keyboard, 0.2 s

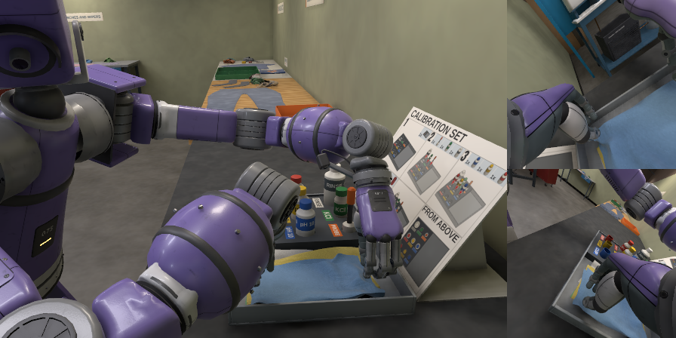R -10 403 553, 0 100 0, -4 0 100, 17, tips 15 31 124, 21 62 125, 4 63 125, -13 62 122. L 188 402 565, 0 100 4, -4 -4 100, 16, tips 15 -32 124, 21 -62 126, 4 -62 125, -13 -63 122. Base. Camera 480, -1 36 93, 100 3 0

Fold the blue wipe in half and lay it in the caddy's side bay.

R> r4 z19 thumb 0 -12 0 index 0 12 0 middle 0 11 0 ring 0 11 0 L> r3 z17 thumb 0 11 0 index 0 -11 0 middle 0 -11 0 ring 0 -11 0
